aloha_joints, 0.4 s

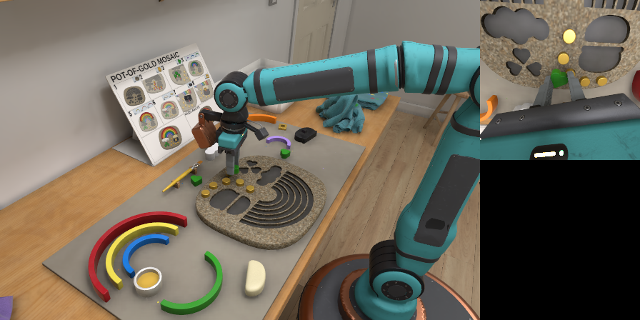R joints -32 -8 115 1 73 1, 483 267 75, -1 1 -100, -52 86 1, 29. Camera -124 783 645, 61 -55 -57, -65 -76 2
[-0.559, -0.145, 2.008, 0.013, 1.275, 0.012, 0.27]

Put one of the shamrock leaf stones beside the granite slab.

[-0.447, -0.209, 2.076, 0.010, 1.276, -0.515, 0.00]
